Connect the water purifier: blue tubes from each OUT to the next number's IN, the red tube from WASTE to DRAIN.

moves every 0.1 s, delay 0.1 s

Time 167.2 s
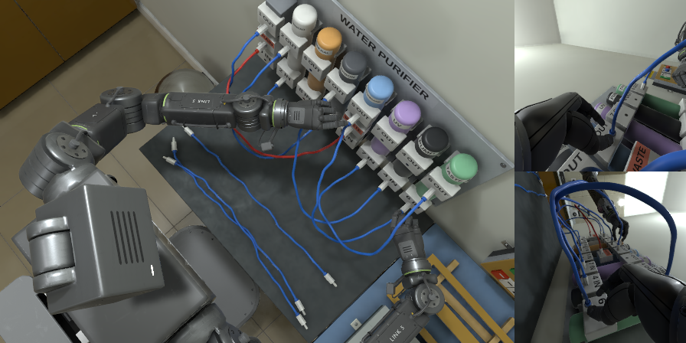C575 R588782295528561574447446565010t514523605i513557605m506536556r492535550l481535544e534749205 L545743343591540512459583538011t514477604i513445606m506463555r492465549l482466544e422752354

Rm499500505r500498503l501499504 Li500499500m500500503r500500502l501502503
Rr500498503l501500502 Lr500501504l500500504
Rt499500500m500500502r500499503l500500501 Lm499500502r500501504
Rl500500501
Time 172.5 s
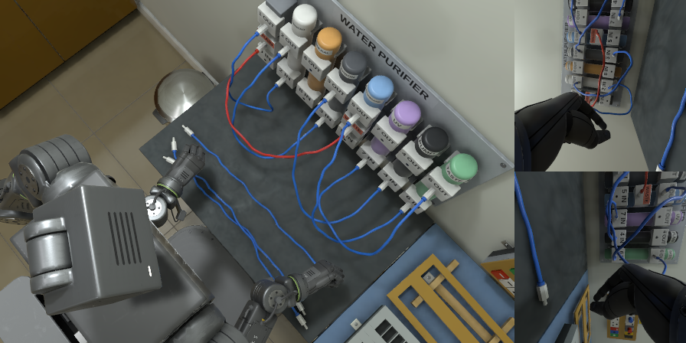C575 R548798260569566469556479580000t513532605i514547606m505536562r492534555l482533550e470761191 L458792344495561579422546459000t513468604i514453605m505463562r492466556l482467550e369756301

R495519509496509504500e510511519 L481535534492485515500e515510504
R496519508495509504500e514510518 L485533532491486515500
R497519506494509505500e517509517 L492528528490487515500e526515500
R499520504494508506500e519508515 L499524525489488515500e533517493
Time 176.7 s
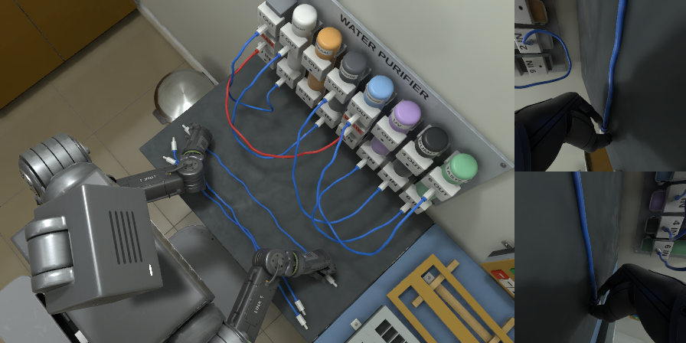C575 R546820264550567445574500567004t512526605i513551607m505536562r492534555l482533550e479768206 L453820363447567552430500429005t513474605i513448606m505463562r492466556l482467550e392768301

Rt501512496i502487495m500500497r500500497l500500498 Lt500494498i501506498m500500499r500500499
Rt502514495i502488495 Lt501490496i502510496m500500497r500500497l500500498
Rm500500497l501500498 Lt501488496i502511496
R500499499m500500497r500500498l501500498 Lt501489497m500500497l501500498
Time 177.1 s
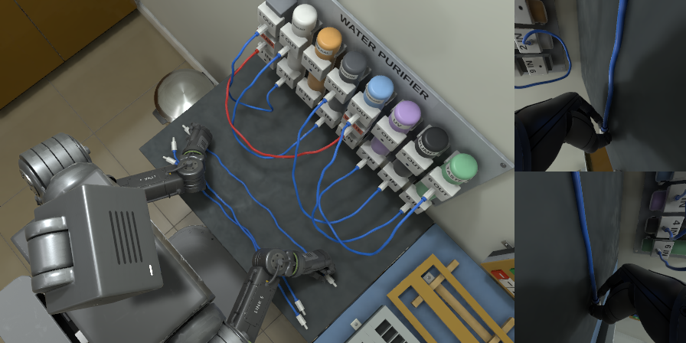C575 R546820264550567445574500567003t513527604i513549606m505536559r492534553l482533548e479768206 L453820363447567552430500429004t513473604i514450605m505463561r492466554l482467549e392768301

Rt501512496r500500498 L499499500m500500497r500500498l501499498
Lr500500498
Ri502487496m500500497r500500498l500500498 Lm500500497r500500498l500500498
R500499500
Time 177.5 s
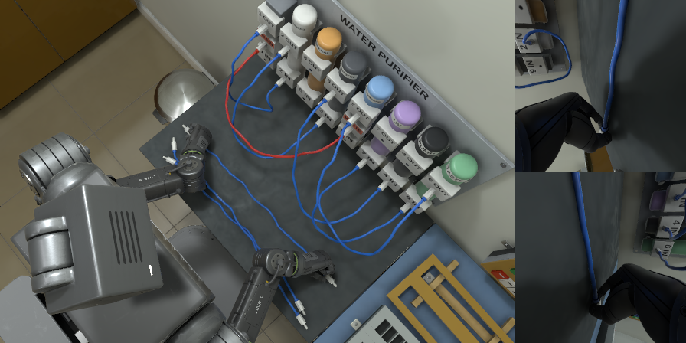C575 R546820264550567445574500567003t513527604i513550605m505537557r492534551l483533546e479768206 L453820364447567552430500429004t513472604i514450605m505463557r492466551l482466546e392767301

Lm500500498r500500498l500500498
Rm500501498r499501498l500501499 Lm500500498r500500498
hold
Lm500500498r500499498l500499498
hold
R499496499i502487495m500500499r500501499l500501499 L500496500
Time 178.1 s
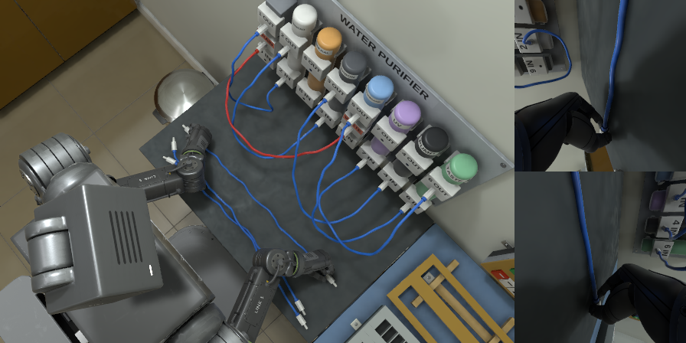C575 R546820264550567445574500567004t513527604i513550606m505538553r491535548l482534544e479768206 L453820364447567552430500429004t513472604i514450605m505463554r492466548l482465543e392767301

R498490499 L500489500
R495483497 L500482500501500499500m500499499r499499499
R491478494500498500500 L500476501503502496500
R486478490501496499500 L500476502506504493500
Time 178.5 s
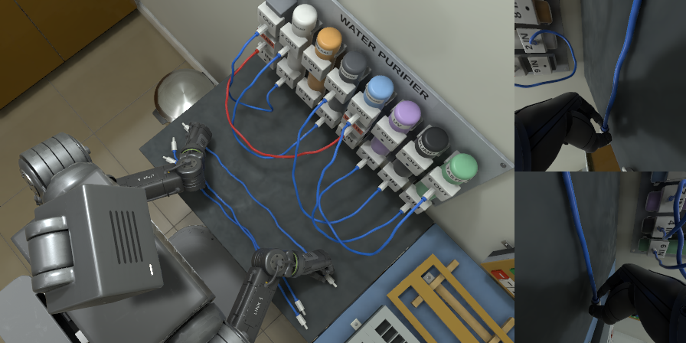C575 R545815263550567445574500567004t513527604i513549606m505538553r492535547l482535543e478767204 L453815364448567553430502429004t513472604i514450605m505462553r491465547l482465543e390767301

R481481486502494498500 L501479502510507490500
R482478487504490497500 L499482499511509489500
R487469492505486496500 L498480496511510488500
R494459498507482495500e512480459 L496478491508511490500
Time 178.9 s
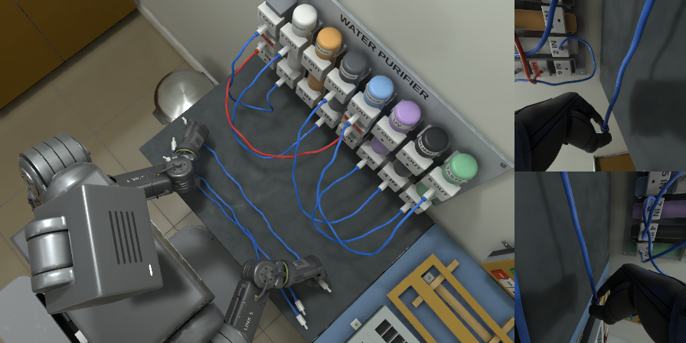C575 R540808260556568452568496574004t513527604i513549606m505538552r492535547l482535543e475764196 L454808365460566564425517436004t513472604i514450605m505462552r491465547l482465543e384765301

R500455502508480495500e521478459 L497477487506511492500
R502457503509480496500 L500479483504511494500
R502462502511480497500 L504481481502510495500
R499468499513481499500 L508484478501509496500t502489497r500499500
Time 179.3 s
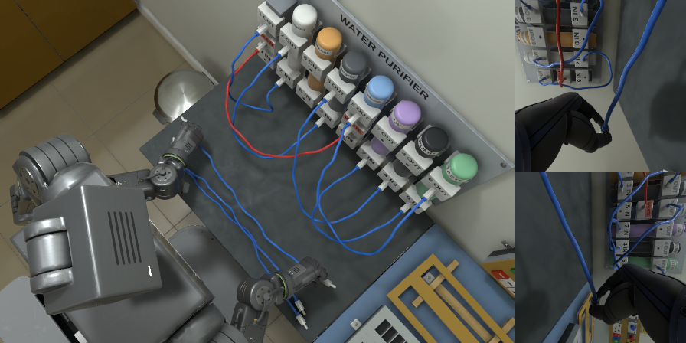C575 R540791261570568477545483588004t513527604i513549606m505538552r492535547l482535543e482754178 L454799359478564573419530449004t513473604i514450605m505462552r491465547l482465543e373759301

R497474496514482501500 L512486476499508498500
R495479495514482502500 L516487473498508499500e498499497
R495482494515483502500 L518488472497508499500
R495483494515483503500 L519489472497509499500
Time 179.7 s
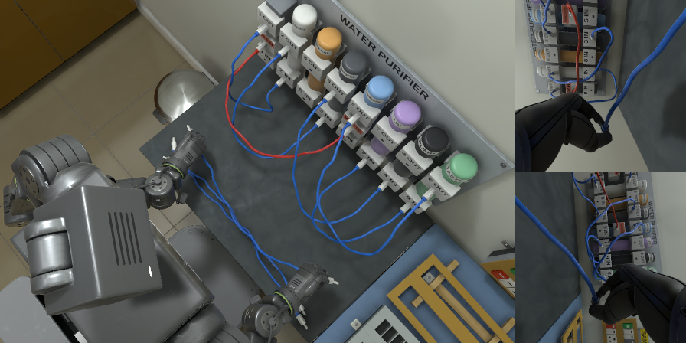C575 R539784260571570502528470591004t512527604i513549606m505538552r492535547l482535543e488745168 L458795351486566574416531456004t513472604i514450605m505462552r491464547l482465543e371758300

R495483495515483503500t502513497i502488496r500501499 L520490473497509499500
R495482496515482503500 L522492473497511499500
R496480497515482503500 L524493473497513497500
R496479498514482503500 L525494474497516496500
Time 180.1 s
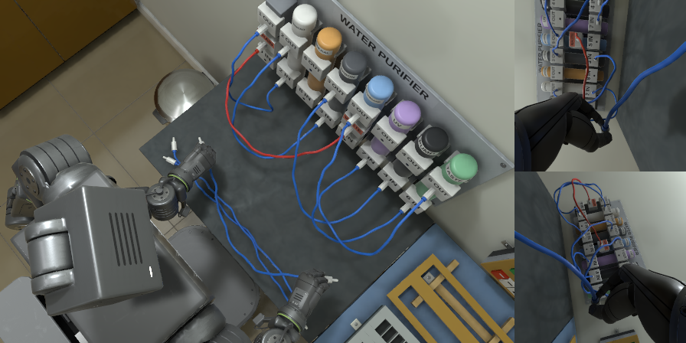C575 R537777260565570530510453588004t512527605i513550606m505538552r492536547l482535543e487733159 L466792341495568573411530466004t513473604i514450605m505462552r491464547l482465543e372759298

R497477499512482503500 L527497476496518495500
R498477500511483503500e467512512 L528499478496520494500
R500476502510484502500e484511509 L529502481496521493500
R502476504509486502500e498509506 L529504484497522492500
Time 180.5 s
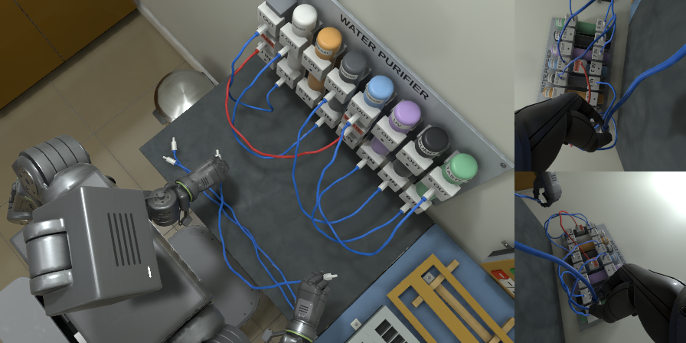C575 R535769260553566553494441580004t512527605i513550606m505538552r492536547l482535543e473733160 L477790332515571569408535484004t513473604i514450605m505462552r491464547l482465543e374759301

R502476505508487501500 L528505486497522492500
R502477506507488501500 L527506487497522492500
R502477506506488501500 L527506488496522492500
R502477506506488501500t503513495 L527506489496522491500e511502529
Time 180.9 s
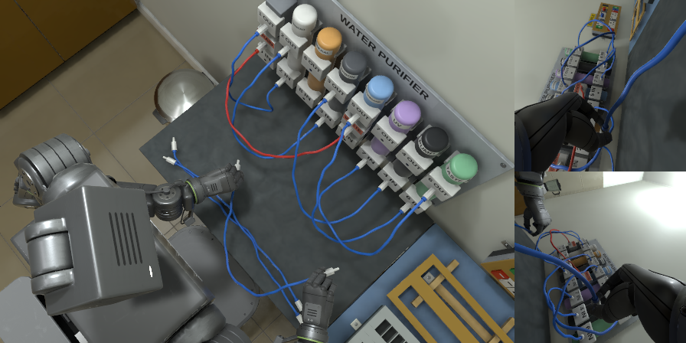C575 R536760261542561567482433573004t512527605i513550606m505538552r492536547l482535543e474736162 L488792326539570559410544507004t513473604i514450605m505462552r491464547l482465543e375760310

R502477506506488501500 L527506489496522491500
R503477506507488501500 L527507489497522492500
R505477508507488501500 L528506491497522492500
R508478511507488501500 L532506494497522492500
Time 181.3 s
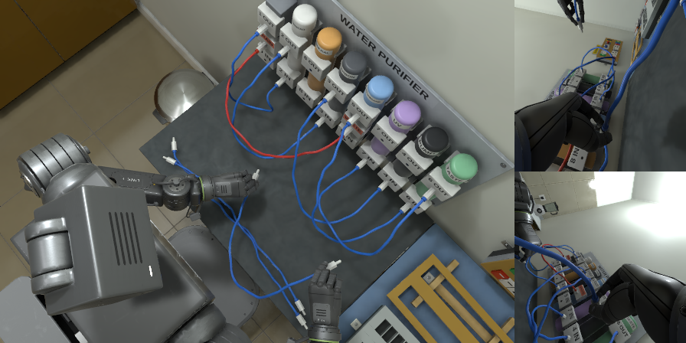C575 R537751264529556578472427563004t513527604i513550606m505538552r492536547l482535543e483737162 L499794320562567541422554531004t514473604i514450605m505462552r491464547l482465543e382762320

R511479516506487501500 L536505498496522492500
R518482525506488501500 L542504505496521493500
R527486536505489502500 L548501514496519493500
R535491545504491502500 L551499523497516495500
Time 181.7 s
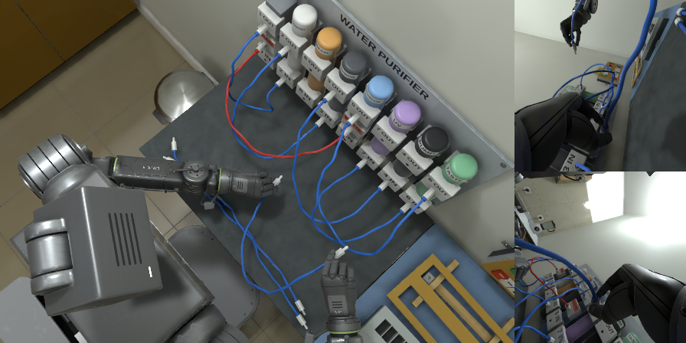C575 R541745271517550585465423553004t513527604i513550606m505538552r492536547l482535543e494739164 L512796319575562523435561545004t514473604i514450605m505462552r491464547l482465543e390764324

R540496550503493502500e563515542 L550497530497512496500
R541499551502495501500 L547494533498509497500
R540501551502496501500 L543490532498507498500
R538502549501497500500 L538485529498506499500e544491519
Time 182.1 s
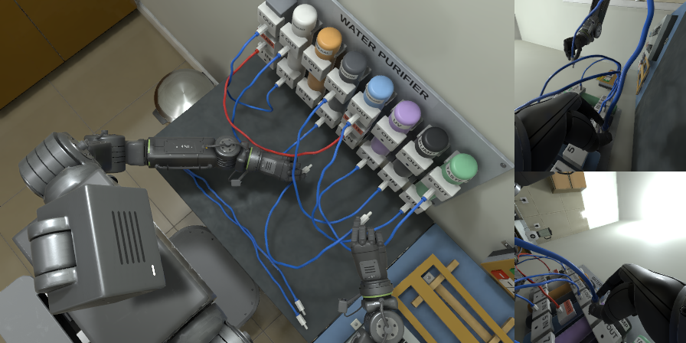C575 R557744290507547588462420546004t513527604i513550606m505538552r492536547l482535543e522745182 L532794330581558509447566552004t514473604i514450605m505462552r491464547l482465543e414765334

R536503546501498500500 L533482525499505499500e538490517
R531503540500498500500 L528481520499504499500e532489515
R525502534 L522483516
R518501526500499500500t502512496i502487495 L516485511499502500500
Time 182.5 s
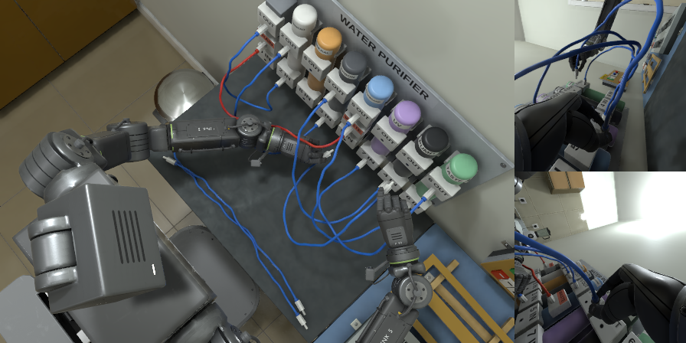C575 R569745305504546588461419544004t513527604i513550606m505538552r492536547l482535543e533748199 L544788338582558503450568554004t514473604i514450605m505462552r491464547l482465543e426761339

R512501518 L510489507
R506501510 L505493504500501500500
R502500505
hold
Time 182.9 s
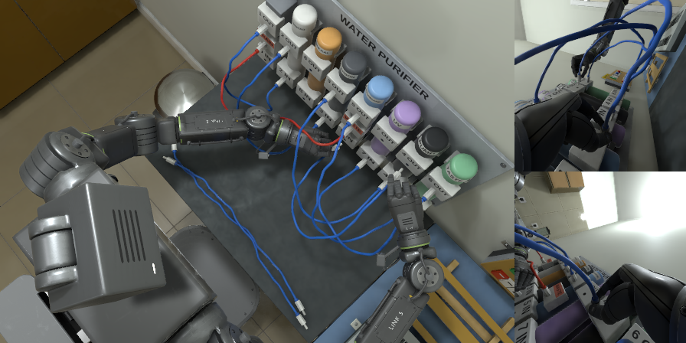C575 R573745310504546589461419544004t513527604i513549605m505538552r492536547l482535543e535748205 L547786340582558502451568555004t514473604i514450605m505462552r491464547l482465543e429759341

L499499500
hold
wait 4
R497499499
hold
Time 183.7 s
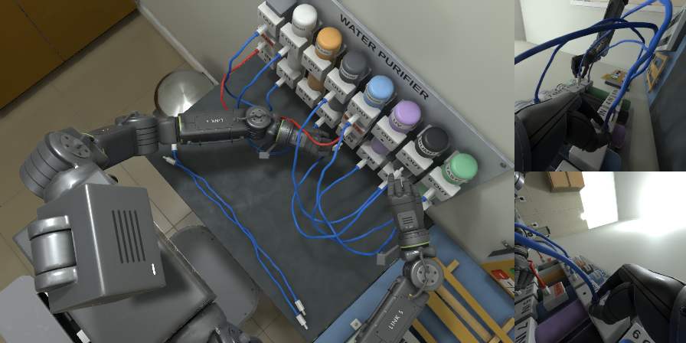C575 R573745310504546589461419544004t513527604i513549605m505538552r492536547l482535543e536748206 L547786340582558502451568555004t514473604i514450605m505462552r491464547l482465543e429759341

Lt501488496i501509497
R499499500
hold
hold
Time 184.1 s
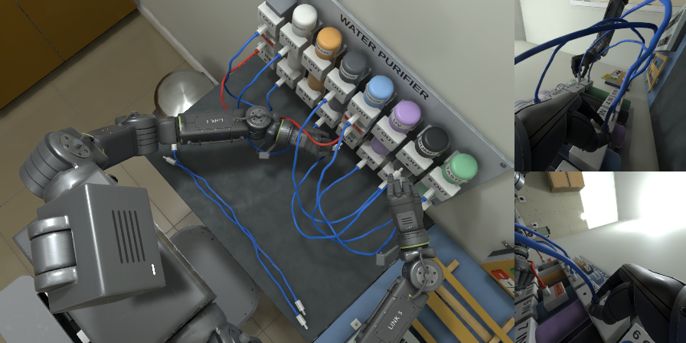C575 R573745310504546589461419544004t513527604i513549605m505538552r492536547l482535543e535748205 L547786340582558502451568555004t514472604i513450605m505462552r491464547l482465543e429759341

hold
R499499501501501500500 L499499500501499499500
R499499502501503499500 L500499501501497498500
R500499504502506498500 L501499501502495497500
R500499504503507497500 L502499501503494496500
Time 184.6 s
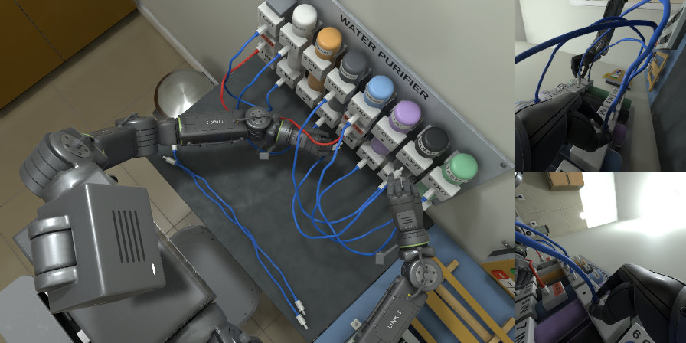C575 R573745311507545589461419544004t513527604i513549605m505538552r492536547l482535543e535749205 L547786340583556505450568554004t514472604i513450605m505462552r491464547l482465543e429760340

R500499503503506497500 L501499501503494497500
R500499502502505498500 L500499501503495498500
hold
hold
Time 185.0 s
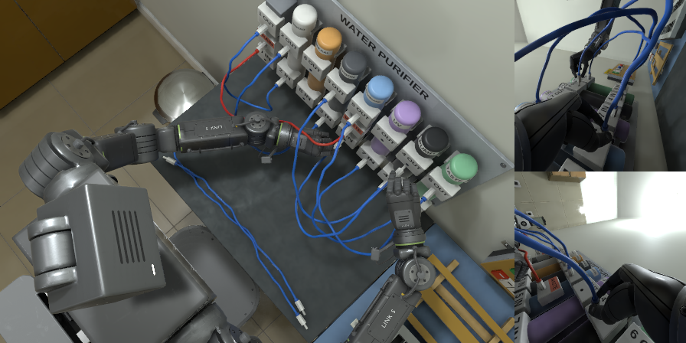C575 R574745312514542589462419544004t513527604i513549605m505538552r492536547l482535543e533750206 L548785341584553512449568553004t514472604i513450605m505462552r491464547l482465543e429762336

hold
R499499500
R500499501 L500499500
R501499501 L501499501
R501499502 L502499502
R502499503 L502499503
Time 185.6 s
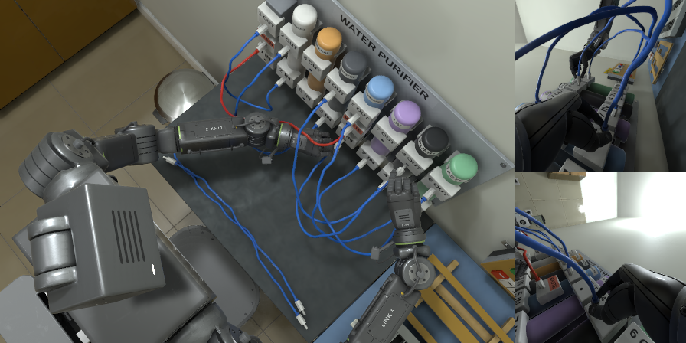C575 R575745312514542589462419545004t513527604i513549605m505538552r492536547l482535543e533750206 L548785341584553513449568553004t514472604i513450605m505462552r491464547l482465543e429762336

R502499503 L502499503
hold
L500500501
hold
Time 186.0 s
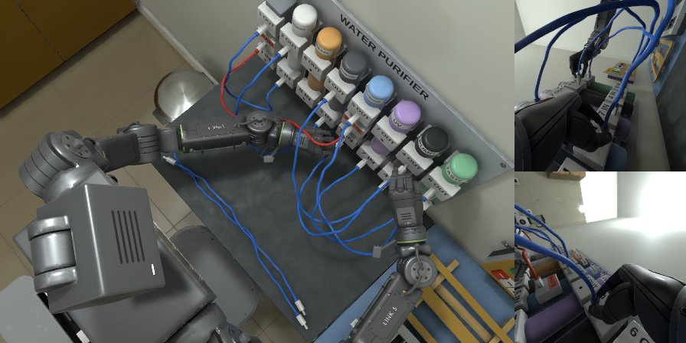C575 R576745313514542589462419544004t513527604i513549605m505538552r492536547l482535543e534750207 L549785342584553513449568553004t514472604i513449605m505462552r491464547l482465543e430762336

hold
hold
R500500501t503522492i504480491m500500501r500500501 Lt501480492i503518493m500500501r500500501l500500501
R500501502t504532485i506471484 L500500501t503470485i506528486
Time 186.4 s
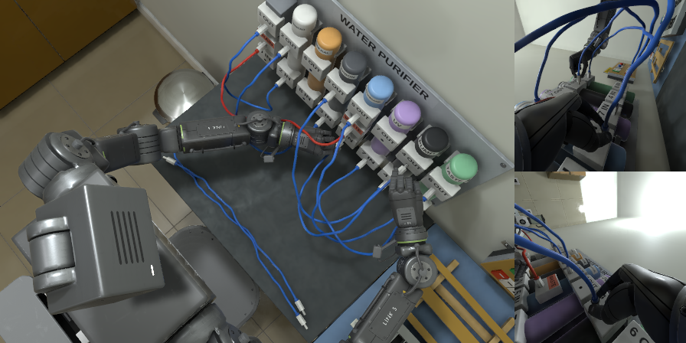C575 R576745313514542589462419545004t513527604i513549605m505538553r492536547l482535543e534750207 L549785342584553513449568553004t514472604i513450605m505462552r491464547l482465543e430762336

R502501503t505534482i507469481 L501500503t503468483i506530483
R503501503500500499500 L503501504500500499500t504468483i507531483r500500499
R505501504501499499500i507468481r500500499 L504501505501501499500l500500499
R506502506501499498500t504532483m500500499 L505502506501502499500
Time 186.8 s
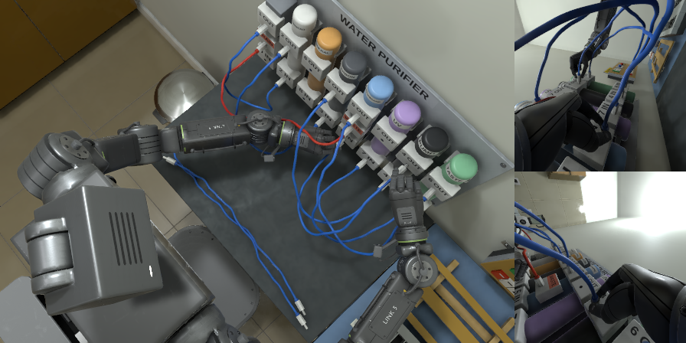C575 R576745313514542590461419544002t514528604i513549605m505538553r492536548l482535543e534750209 L550786342584552512450568554002t514471604i513450605m505462553r491464547l481465543e432762336

R507502507501499499500 L506501508i507531482
R506502507 L506501508
R506501505 L503501504499498501500
R506501505500500499500 L501500502498497502500
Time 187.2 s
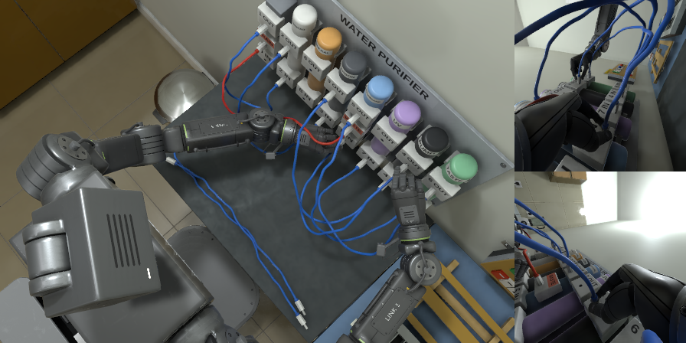C575 R577745314513541590460419542002t514528604i514549605m505538552r492536547l482535543e535750211 L551785343585551511452568555002t515471604i513450605m505462553r491464547l481465543e434761336

R508502507501499498500 L502502502
R510503509502498498500 L503503503
R511503510502499498500 L504503504500499501500
R513503510502499498500 L504503505
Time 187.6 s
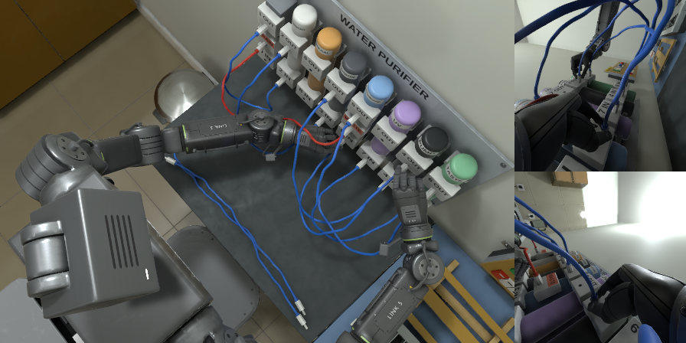C575 R578745315512539591457419540002t516529604i514549606m505538552r492536547l482535543e535750213 L551785343584553512450568553002t514471604i513450605m505462553r491464547l481465543e433761336

R511504509 L504503505
Lt502469483m500500499
R505503506497504503500 L504502506501502499500
R499502504494507506500 L505502507502503498500
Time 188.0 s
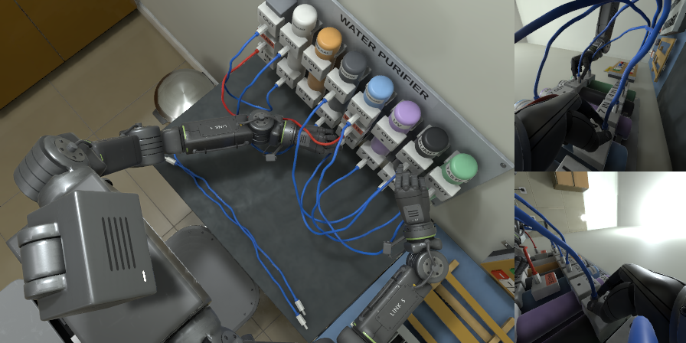C575 R579745315511537592455419538002t518529604i514550606m505538552r492536547l482535543e536750216 L551785343584552513449568553002t514471604i513450605m505462553r491464547l481465543e434761336

R499502504494506506500 L506502509502504498500
R501502505 L508502511502503498500
R503502505 L509502513501503498500
R504503506 L510502514501502498500
